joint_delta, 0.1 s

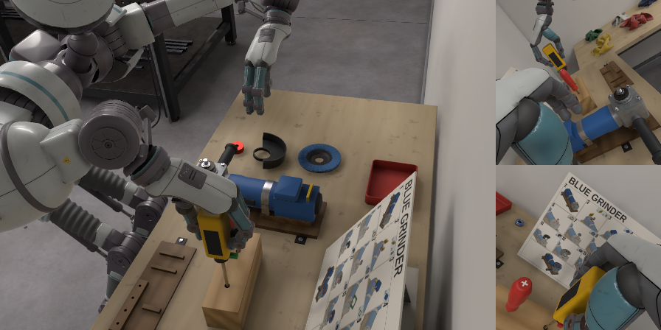R joints 19 102 36 111 91 -69 29, 674 -475 223, 0 2 -100, 100 1 0, 35, tips 22 30 153, 34 86 154, 9 86 154. L joints 136 40 -79 105 122 -59 -26, 652 -51 221, -2 -20 -98, 2 98 -20, 86, tips 21 -5 153, 34 -111 155, 9 -111 154. Torso joints 274. Base. Camera 908 -952 817, -25 72 -65, 96 25 -9

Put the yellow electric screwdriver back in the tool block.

R500499500501499500501485t504545482i498476493m498478491 L500500500500500500500501t500500500i500500500m500500500 B500500500
